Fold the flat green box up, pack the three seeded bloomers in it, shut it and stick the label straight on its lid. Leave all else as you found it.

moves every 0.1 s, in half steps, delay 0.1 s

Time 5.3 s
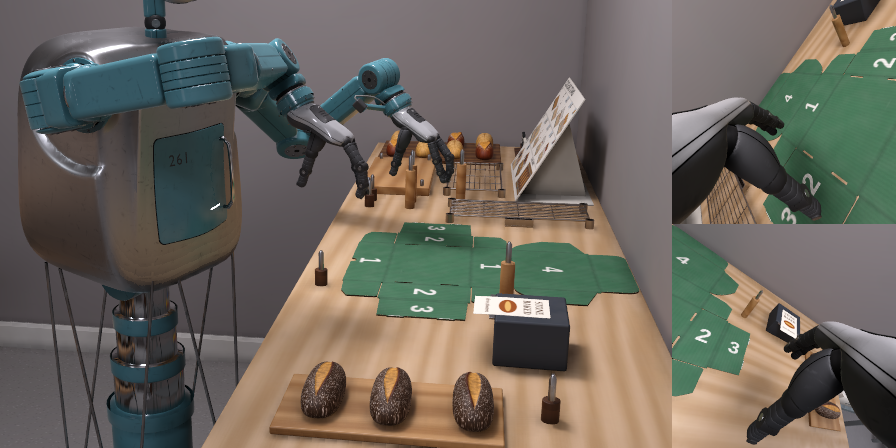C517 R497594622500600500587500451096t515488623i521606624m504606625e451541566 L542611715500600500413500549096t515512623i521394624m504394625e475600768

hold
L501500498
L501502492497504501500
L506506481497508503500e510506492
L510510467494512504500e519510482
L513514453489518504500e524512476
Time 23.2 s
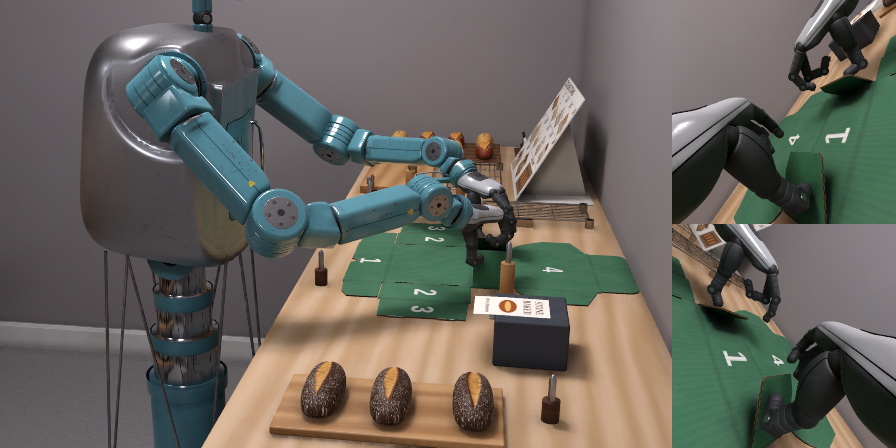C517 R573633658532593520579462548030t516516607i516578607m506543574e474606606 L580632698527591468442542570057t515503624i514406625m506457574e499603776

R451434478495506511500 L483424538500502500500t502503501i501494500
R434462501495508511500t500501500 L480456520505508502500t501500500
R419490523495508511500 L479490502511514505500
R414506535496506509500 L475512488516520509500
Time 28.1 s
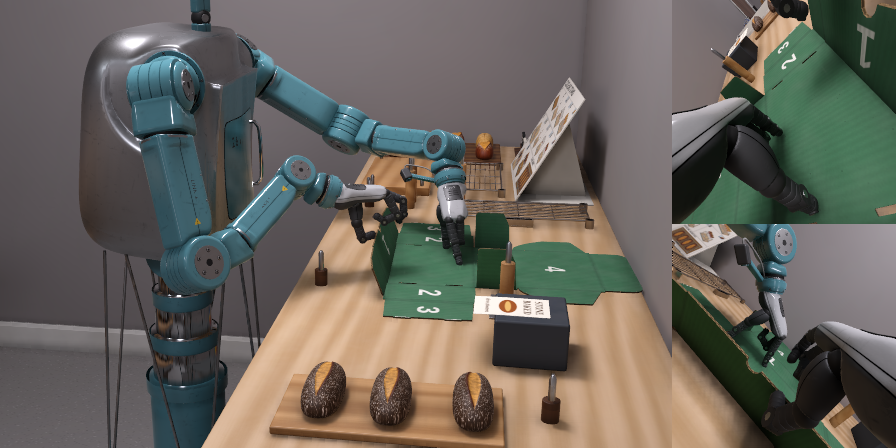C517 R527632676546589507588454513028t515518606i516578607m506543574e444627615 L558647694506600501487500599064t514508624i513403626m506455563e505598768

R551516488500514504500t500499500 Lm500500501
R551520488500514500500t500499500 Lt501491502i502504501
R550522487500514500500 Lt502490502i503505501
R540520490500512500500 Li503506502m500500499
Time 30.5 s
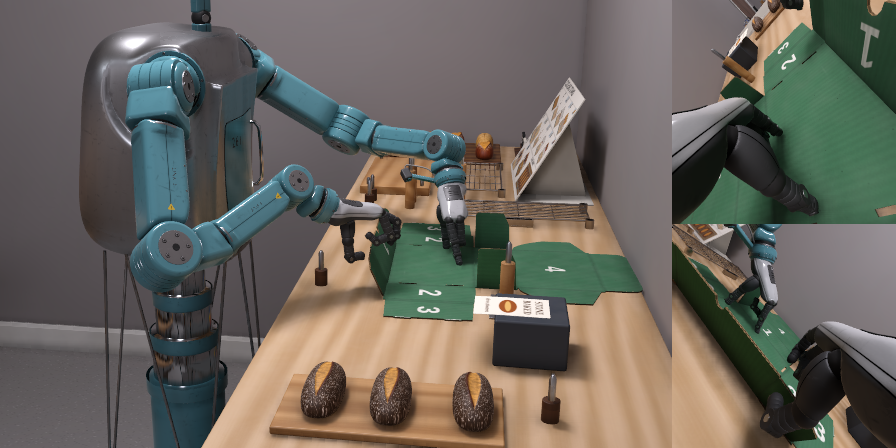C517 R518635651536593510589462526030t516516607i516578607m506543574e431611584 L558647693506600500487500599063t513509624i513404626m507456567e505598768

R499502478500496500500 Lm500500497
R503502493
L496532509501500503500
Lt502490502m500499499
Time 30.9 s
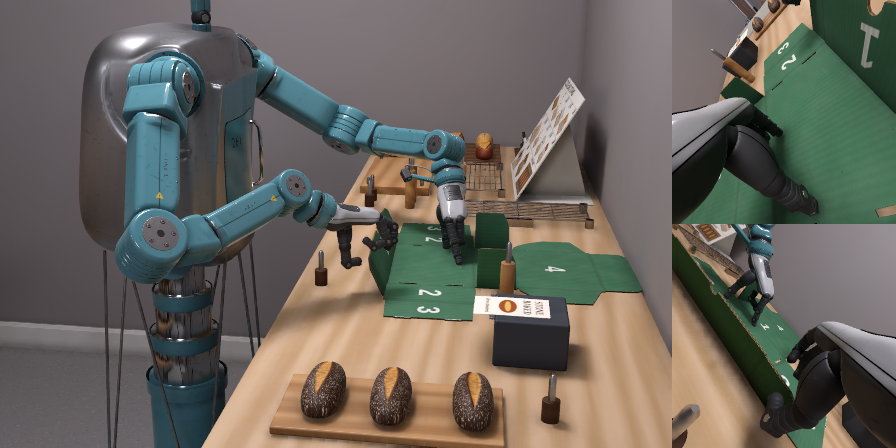C517 R517635647536593512588463528030t516516607i516578607m506543574e429608581 L558647693506600500487500599063t513509624i513404626m506456564e505598768

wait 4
Li503503501
R504502502
Lt502491502
Li502503501
R515502496500494500500 Lm500500501
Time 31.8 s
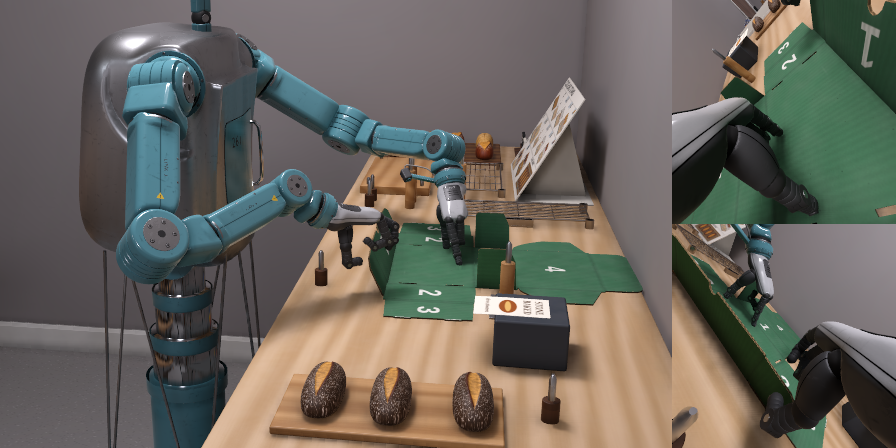C517 R517635647536593511588463528030t516516607i516578607m506543574e430609581 L558647693507600500487500599064t514508624i513404626m506456563e505598768

R536502488500486500500
R547502488499476502500
R547502499499468502500
R543500511500462500500
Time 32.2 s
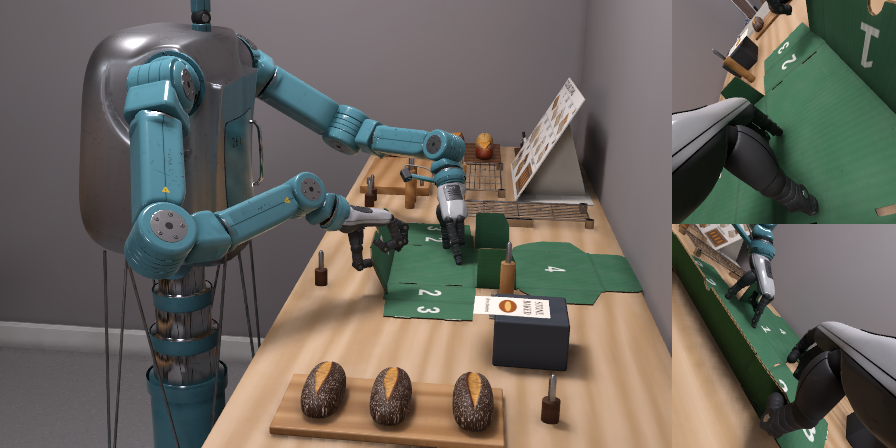C517 R524635646534593515584463540030t516516607i516578607m506543574e438602577 L558647694507600500487500599064t513508624i513403626m506456564e505598768

R539502520502460501500
R534502526502460501500
R532500532502460501500
R526500538500460500500
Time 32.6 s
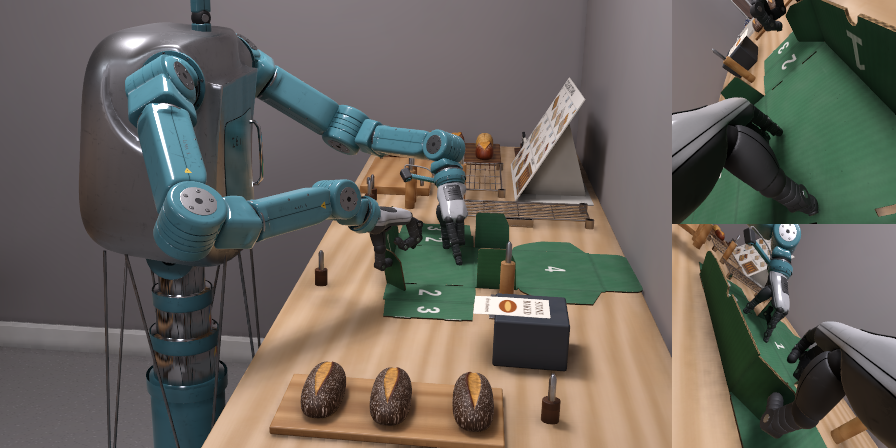C517 R531635651528593525569463562030t516516607i516578607m506543574e451593575 L558647694507600500487500599064t513508624i513403626m506455564e505598768

R520502542500462500500t501501500
R512506545501462503500
R507512547501460503500
R504516548500460500500
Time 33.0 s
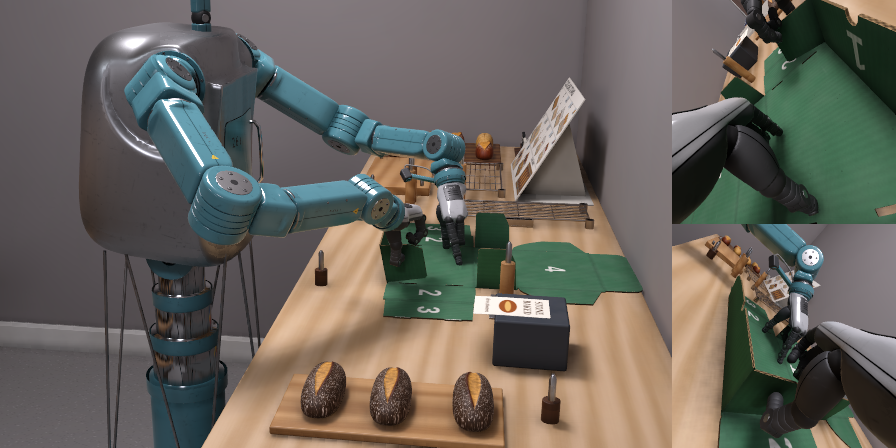C517 R534636660519593531549463579030t516516607i516578607m506544575e462592580 L558647694507600500487500599064t513508624i513403626m506455564e505598768

R498522548500460500500
R491528544500460500500
R485528542502462501500
R482526536502472501500
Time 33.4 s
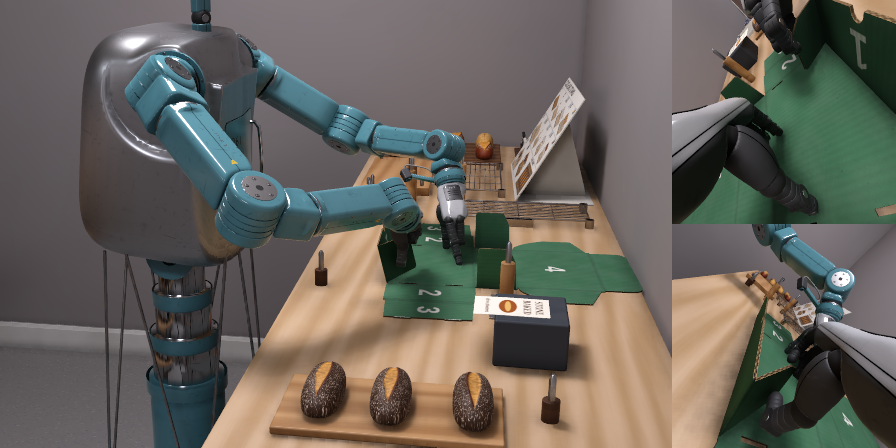C517 R533640669509593536523463590029t516517607i516578607m506543574e469597590 L558647694507600500487500599064t514508624i513403626m506455564e505598768

R479520528500486500500t500499500
R482514516
R492508507
hold
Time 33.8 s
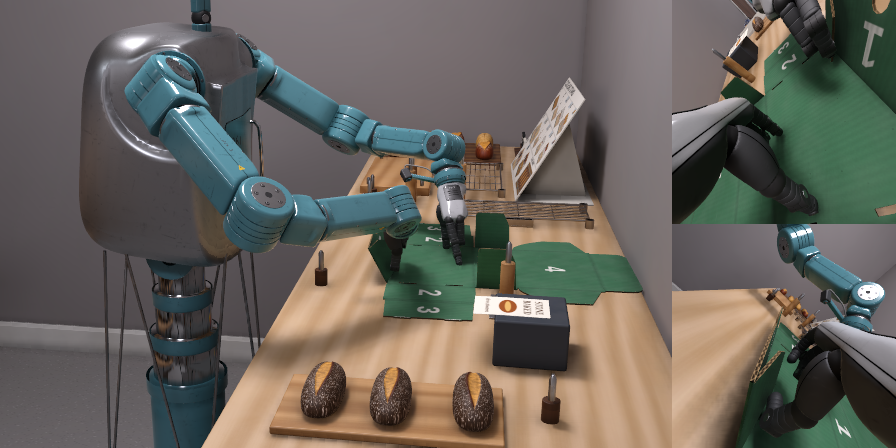C517 R528643674506593537515463592030t516516607i516578607m506543574e469599592 L558647694507600500487500599064t513508624i513403626m506455564e505598768

hold
hold
R507486484
R513470466
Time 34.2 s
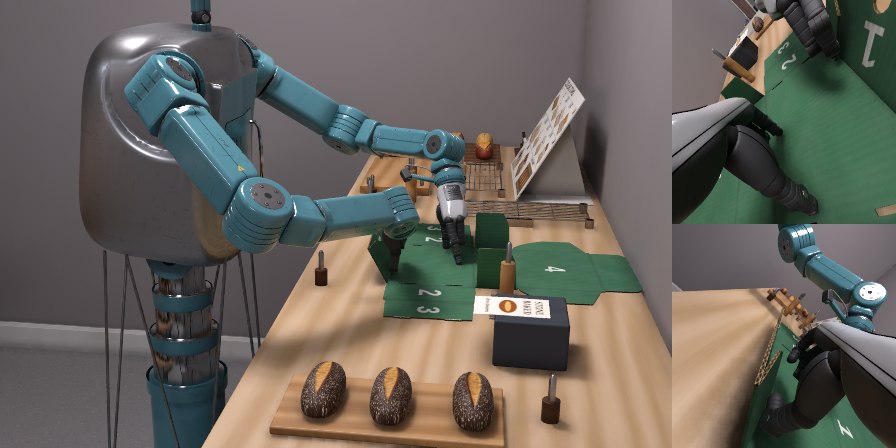C517 R528642673506593537515463592030t516516607i516578607m506543574e469598591 L558647694507600500487500599064t513508624i513403626m506456564e505598768

R520460447e497472472
R523456436e497468472
R530458430e499470478
R537462429
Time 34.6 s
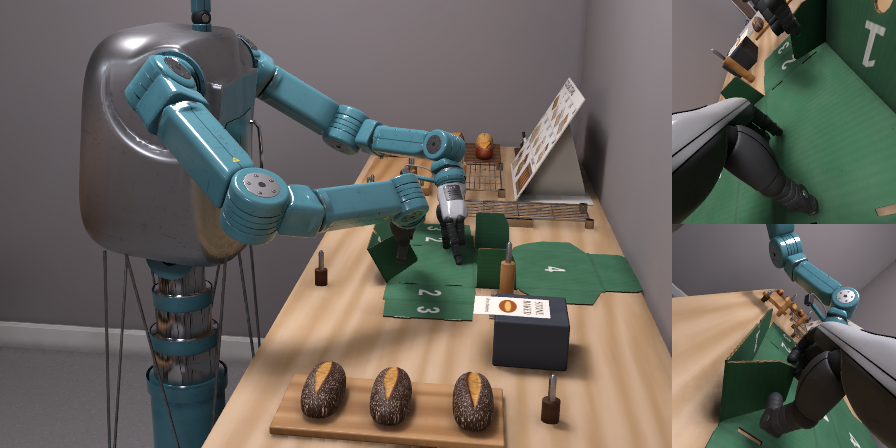C517 R533633660506593537515463592030t516516607i516578607m506543574e469592585 L558647694507600500487500599064t513508624i513403626m506455564e505598768

R544464432
R547468436
R533486442495504502500
R516506446489510504500
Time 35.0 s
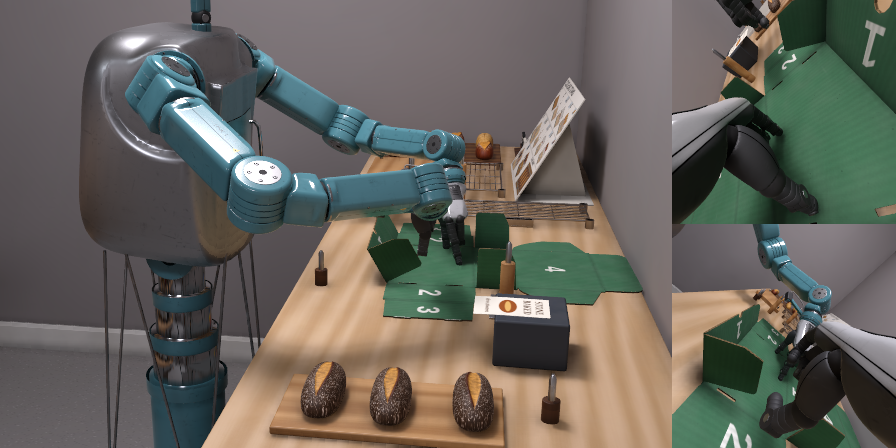C517 R541627647506593536516464592030t516516607i516578607m506543574e471588585 L558647694507600500487500599064t514508624i513403626m506455564e505598768

R507518435482516505500
R506520424480518506500
R508522416480518506500
R508526416480518506500e486478478
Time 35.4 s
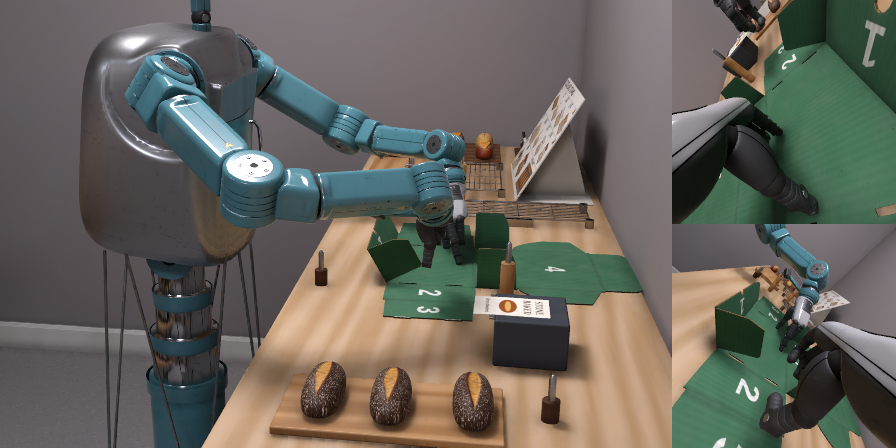C517 R542631630506597522528477593030t516516607i516578607m506543574e467585580 L558647694507600500487500599064t513508624i513403626m506456564e505598768

R506538424480516506500
R506552434482512505500
R504570453487508505500
R501578470489502504500
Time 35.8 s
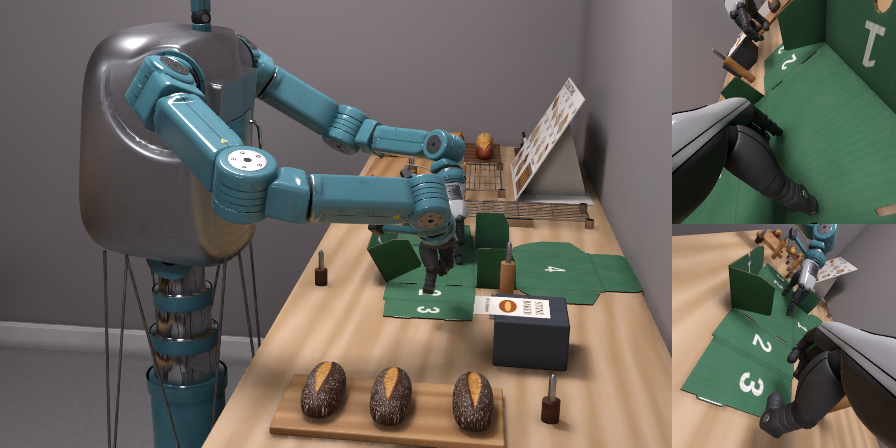C517 R542641616504599510538490592030t516516607i516578607m506543574e466585579 L558647694507600500487500599064t513508624i513403626m506455564e505598768

R500562485
R502540496
R504522502
R504516502
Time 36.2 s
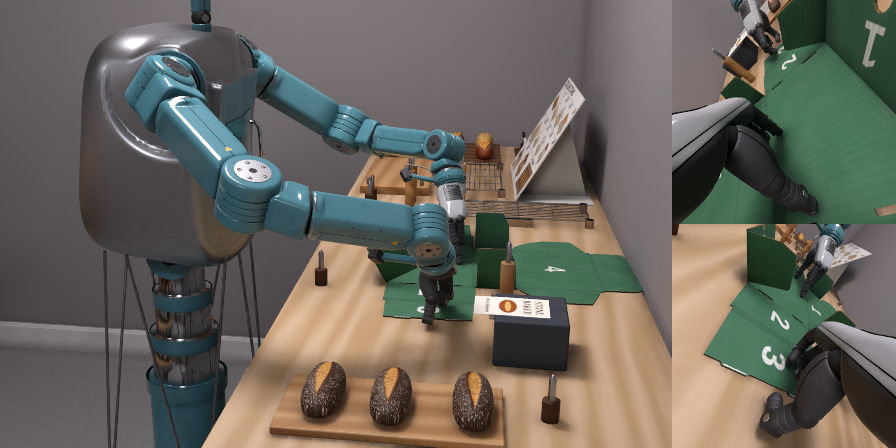C517 R542651614503600507537492592030t516516607i516578607m506543574e467588581 L558647694507600500487500599064t513508624i513403626m506456564e505598768

hold
hold
R503510508t499500500 L496532505
R504510515
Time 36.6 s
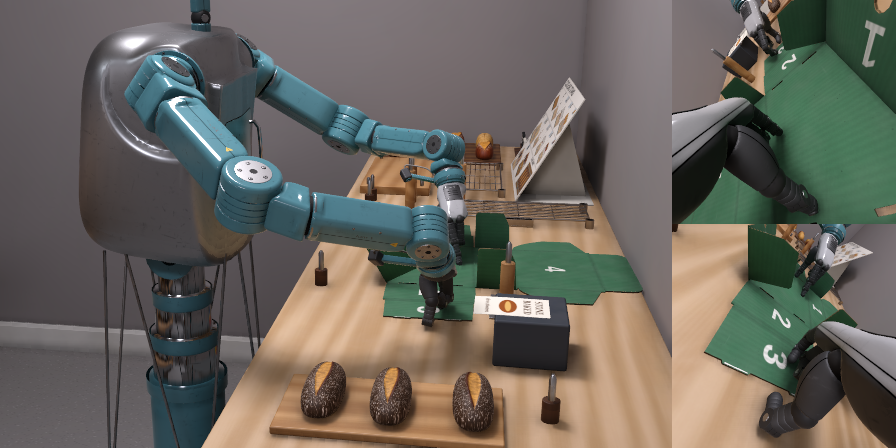C517 R542651614503600506538493592030t516516607i516578607m506543574e467588582 L558647694507600500487500599064t513508624i513403626m506456564e505598768

R503510521502500501500 L497532503
R502510521504500500500
R500504513515500496500 L496532505
R500500504528500491500
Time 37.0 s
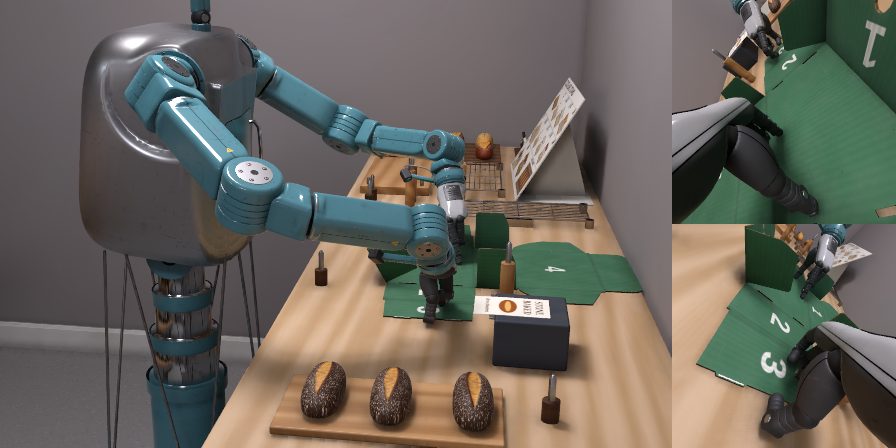C517 R543650617505599510538489592030t514515607i516578607m506543574e467589582 L558647693507600500487501599064t513509624i513404626m506456564e505598768

R501494503536500488500t502501500
R499492502537500486500
R501488503538500484500e488520503
R501482503537500486500t503501499
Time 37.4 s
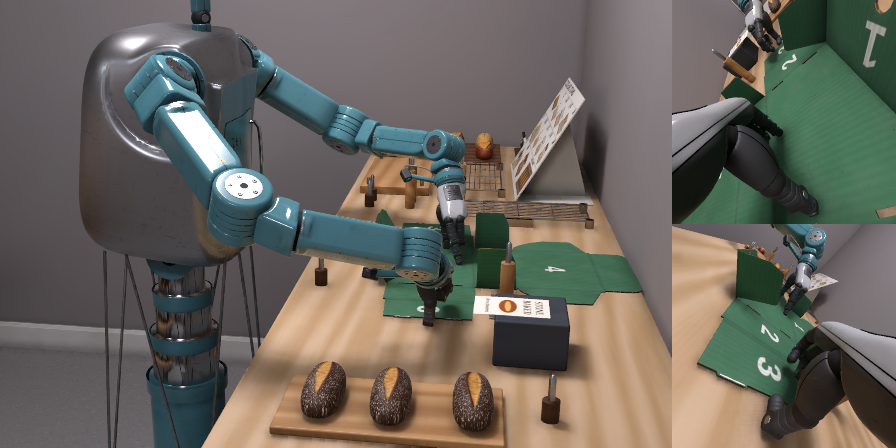C517 R542648617514593535535462586031t514515608i516578607m506543574e463594582 L558647693507600500487501599064t513509624i513404626m506455564e505598768

R502480505533500486500t503502499
R501480507527500488500
R502480514
R503480521
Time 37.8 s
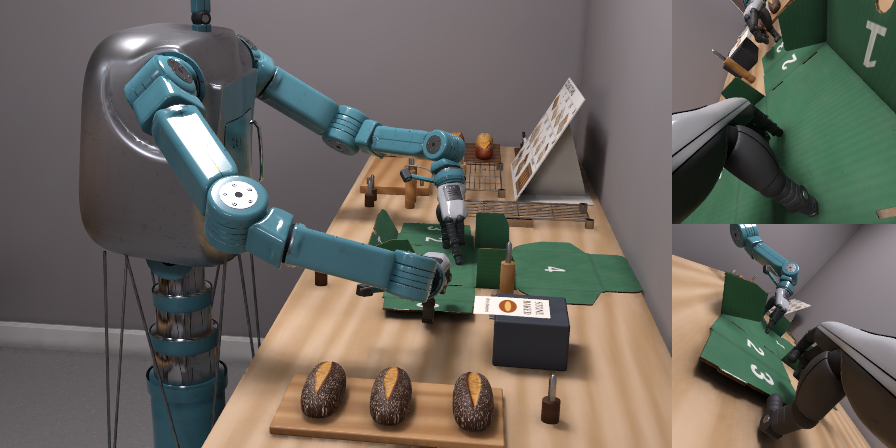C517 R542643617521584550532446578031t516515607i516578607m506543574e462596583 L558647693507600500487501599064t513509624i513405626m506456564e505598768

R508474530496498505500t502503499
R508470541486498507500
R510470551481500509500
R510480551482500510500
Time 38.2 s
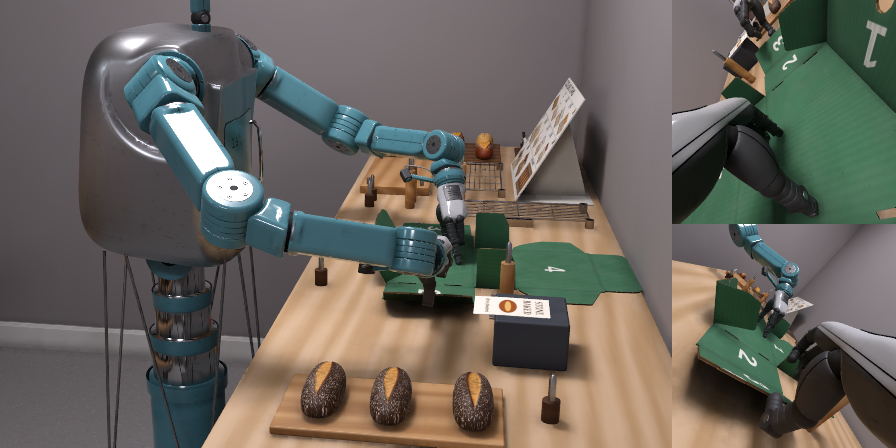C517 R543636621518589541534455583029t516516607i516578607m506543574e461591579 L558647693507600500487501599064t513509623i513405626m506455564e505598768

R505500522490500507500
R500522487497500503500
R498538475490500507500
R500544480480500511500
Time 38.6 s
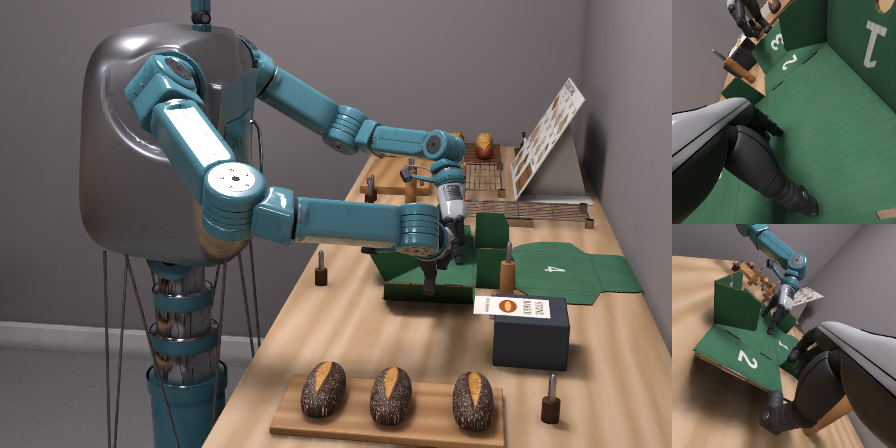C517 R543638620514593534535464586028t517518606i516578607m506543574e462590579 L558647693507600500487501599064t513509624i513405626m506456564e505598768

R502546486475500511500t500499500
R501548487478500510500
R501544494487500505500
R503536497495500502500t499499500e507502508
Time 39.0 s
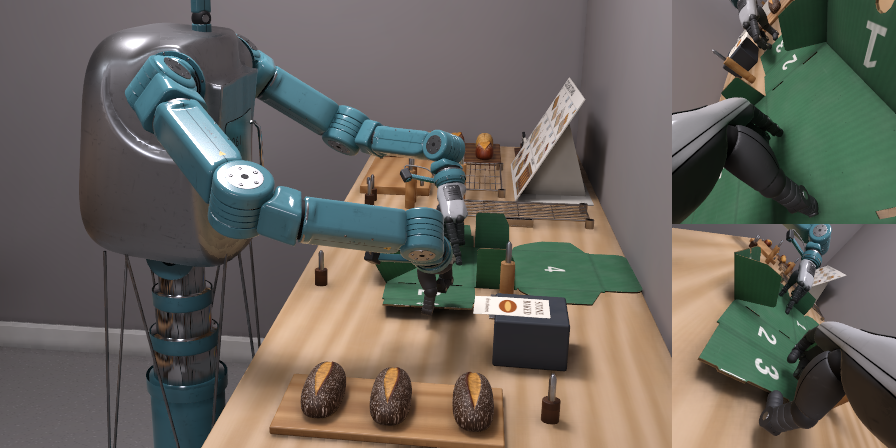C517 R542647617508598520537479590028t517517606i516578607m506543574e464590581 L558647693507600500487501599064t513509624i513405626m506456564e505598768

R503522499
hold
hold
hold
R503504512t500502500i500497500
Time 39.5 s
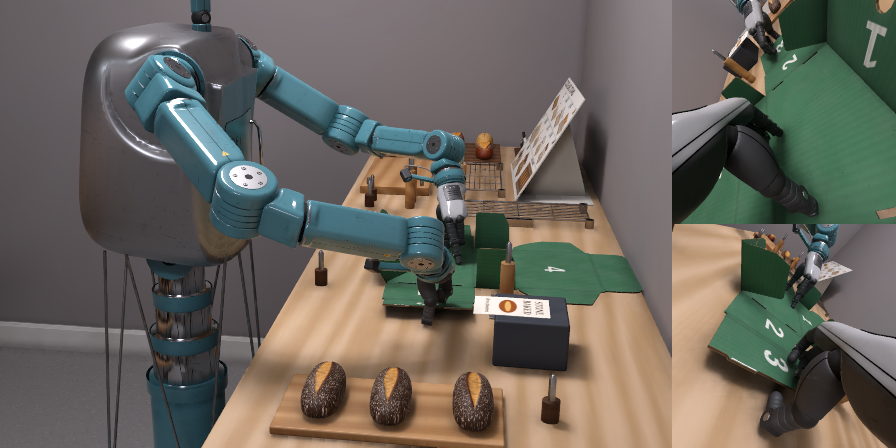C517 R542650617508598519537479591029t516517607i516578607m506543574e465590581 L558647693507600500487501599064t513509624i513405626m506456564e505598768

R503504523t500505500i500495500
R502500525t501505500
R503496521t501504500i501495500
R503490512i501495500
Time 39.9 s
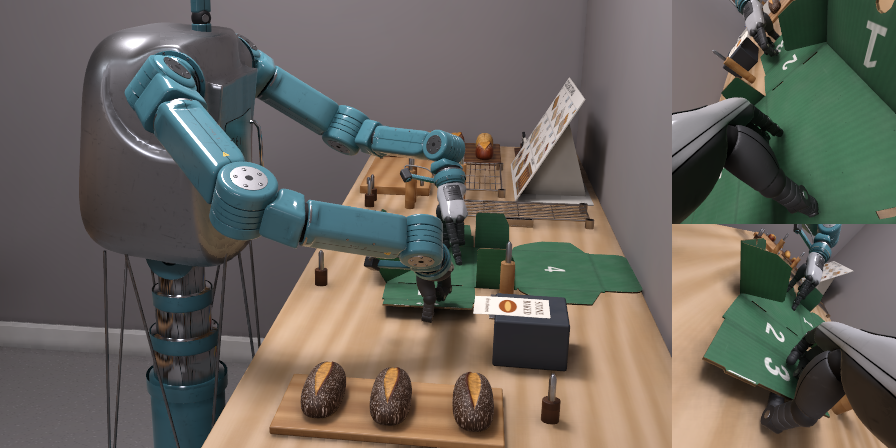C517 R542649621508598519537479591022t516521607i516573607m506543574e465590581 L558647693507600500487501599064t513509624i513405626m506455564e505598768

R501484503503498499500t500502500i500495500
R500480500503496499500t499497499i500495500
R501482503503494499500i501495500
R503482503504494500500t500497500i501495500
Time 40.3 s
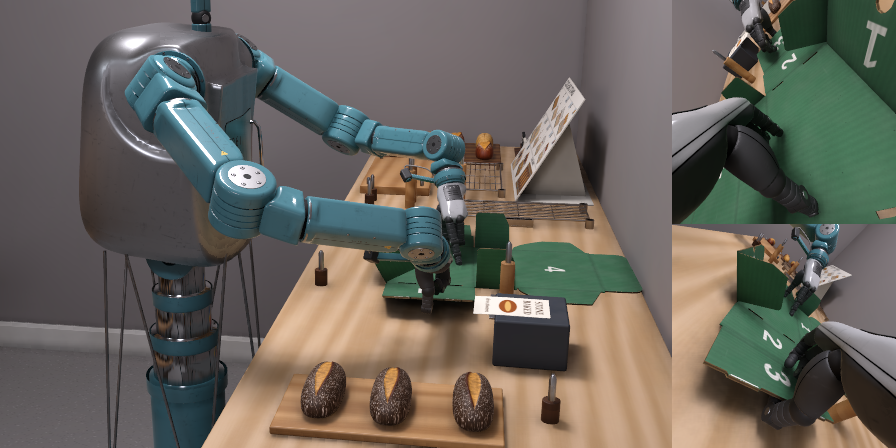C517 R542646622508598520535478591019t516521606i517567608m506543574e465589580 L558647693507600500487501599064t513509624i513405626m506456564e505598768

R502482505504496500500t500498500i500495500
R501484507503496499500i500495500
R501484507503496499500i500495500
R502486510503496499500i500495500
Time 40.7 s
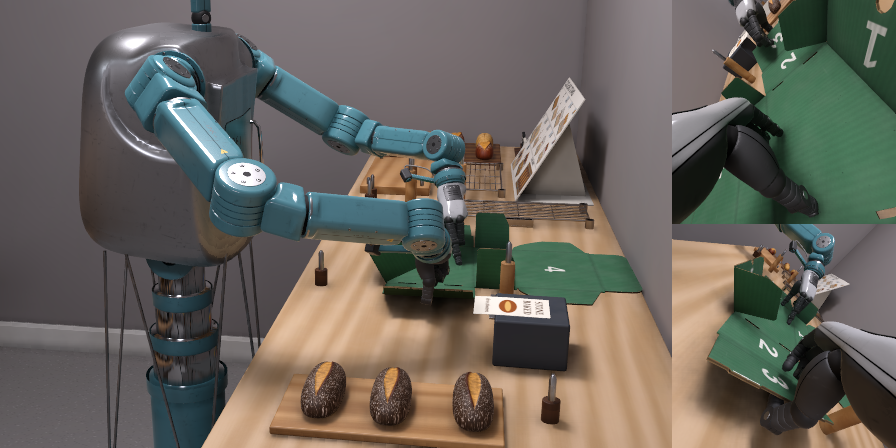C517 R542642624508597523532475592019t516518606i518561608m506543574e465588580 L558647693507600500487501599064t513509624i513405626m506456564e505598768

R504488511503496499500i500495500
R503490512503494499500i500495500
R503492512504494502500i500495500
R502496510i500495500
